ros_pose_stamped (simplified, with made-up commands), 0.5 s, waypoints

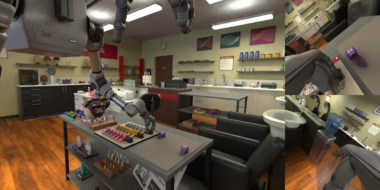R 541 -209 504, 6 12 -99, 100 3 7, 96, tips 15 -12 123, 26 105 124, 5 106 125, -16 106 122, -40 102 103. L 258 555 37, 0 -2 -100, -37 -93 2, 25, tips 16 -25 124, 22 -66 125, 5 -65 125, -12 -43 56, -28 -41 50. Base. Camera 639 -451 431, -40 91 -13, 91 41 1
right_pose: {position: {x: 0.5410, y: -0.2091, z: 0.5039}, orientation: {x: -0.694, y: -0.716, z: -0.065, w: 0.019}}
right_gripper: {position: 0.0960}
right_thumb: {thumb_x: 0.0150, thumb_y: -0.0121, thumb_z: 0.1231}
right_index: {index_x: 0.0259, index_y: 0.1054, index_z: 0.1244}
right_middle: {middle_x: 0.0050, middle_y: 0.1063, middle_z: 0.1253}
right_ring: {ring_x: -0.0161, ring_y: 0.1062, ring_z: 0.1217}
right_little: {little_x: -0.0397, little_y: 0.1020, little_z: 0.1032}
left_pose: {position: {x: 0.2581, y: 0.5552, z: 0.0372}, orientation: {x: 0.982, y: -0.190, z: 0.003, w: 0.010}}
left_gripper: {position: 0.0254}
left_thumb: {thumb_x: 0.0155, thumb_y: -0.0250, thumb_z: 0.1241}
left_index: {index_x: 0.0222, index_y: -0.0658, index_z: 0.1250}
left_middle: {middle_x: 0.0050, middle_y: -0.0651, middle_z: 0.1249}
left_ring: {ring_x: -0.0118, ring_y: -0.0433, ring_z: 0.0559}
left_little: {little_x: -0.0278, little_y: -0.0405, little_z: 0.0505}
base: {forward: 0.0000, left: 0.0000, turn_left: 0.000}

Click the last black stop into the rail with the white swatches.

right_pose: {position: {x: 0.5410, y: -0.2089, z: 0.5038}, orientation: {x: -0.694, y: -0.716, z: -0.066, w: 0.019}}
left_pose: {position: {x: 0.2583, y: 0.5552, z: 0.1111}, orientation: {x: 0.982, y: -0.190, z: 0.003, w: 0.010}}
left_gripper: {position: 0.0406}
left_thumb: {thumb_x: 0.0156, thumb_y: -0.0193, thumb_z: 0.1241}
left_index: {index_x: 0.0232, index_y: -0.0750, index_z: 0.1251}
left_middle: {middle_x: 0.0050, middle_y: -0.0744, middle_z: 0.1249}
left_ring: {ring_x: -0.0118, ring_y: -0.0418, ring_z: 0.0604}
left_little: {little_x: -0.0278, little_y: -0.0395, little_z: 0.0545}
